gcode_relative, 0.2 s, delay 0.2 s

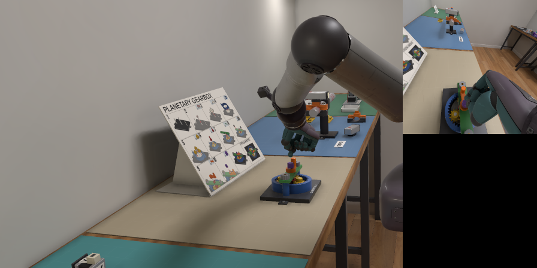R 457 -157 113, 39 -15 -91, -32 -95 2, 0, tips 21 44 80, 17 48 125, 6 43 75, -10 40 66, -23 39 60. Camera -91 1127 467, 54 -82 -20, -84 -53 -8

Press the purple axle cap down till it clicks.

G91 G1 X-0.2 Y0.5 Z-1.1 A-4.3 B6.4 C6.6 S0.0
